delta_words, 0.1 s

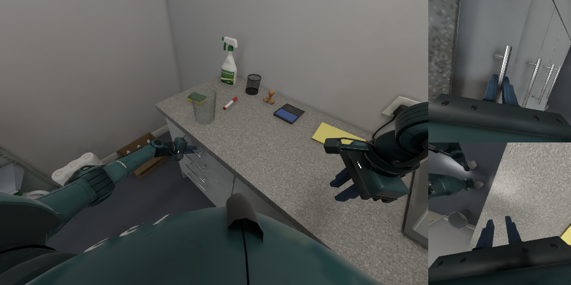R 307 359 164, 0 100 1, 16 -1 99, 26. L -110 638 520, 70 57 43, -42 82 -40, 12. Base. Head 8 48. Camera 669, 0 74 67, 100 0 0

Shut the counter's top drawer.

R right 0 L right 2 away 4 tipaway 0 close 4 B500500500
